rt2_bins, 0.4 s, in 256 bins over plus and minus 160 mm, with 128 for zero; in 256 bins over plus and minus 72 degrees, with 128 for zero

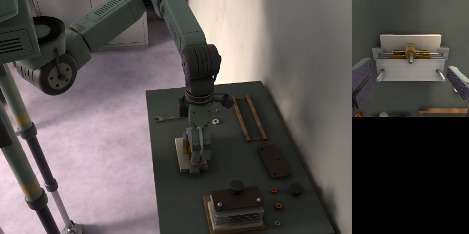R 539 -226 838, 0 0 -100, 25 97 0, 112. Base. Camera 260 -808 1528, 26 68 -69, 93 -36 -1

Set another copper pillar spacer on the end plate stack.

0 132 123 154 128 128 128 16 128 128 128
